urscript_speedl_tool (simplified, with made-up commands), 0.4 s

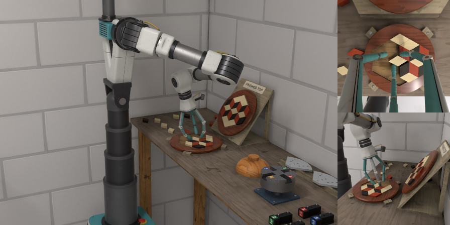R 129 759 2030, 25 96 12, -8 15 -99, 43, tips 0 -28 199, 24 14 200, -24 14 200. Base. Camera 1596, 0 30 95, 100 0 0

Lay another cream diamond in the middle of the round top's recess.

speedl(in_tool([-0.003, 0.004, -0.008, -0.09, -0.06, -0.01]), a=5)
rq_move(192)
set_thumb([0.000, 0.000, 0.000])
set_index([0.000, 0.000, 0.000])
set_middle([0.000, 0.000, 0.000])
set_base([0.000, 0.000, 0.000])
